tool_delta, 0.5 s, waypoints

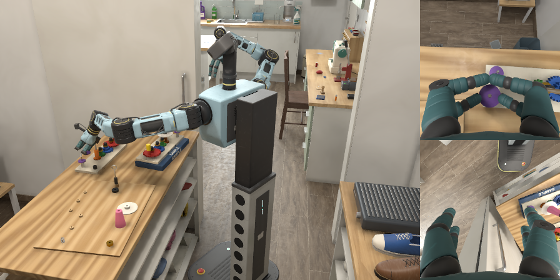R 54 582 2099, 0 100 0, -67 0 -74, 112, tips 19 -66 131, 19 66 131, -19 66 131, -19 -66 131. L -639 860 1663, -52 85 10, 19 0 98, 0, tips 19 5 109, 19 -7 109, -19 -21 109, -19 21 109. Base. Camera 979, 0 43 90, 100 1 0

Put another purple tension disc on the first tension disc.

R500500500500500500500 L528515527t500499499i500502498m500504498r500496498 B500500500
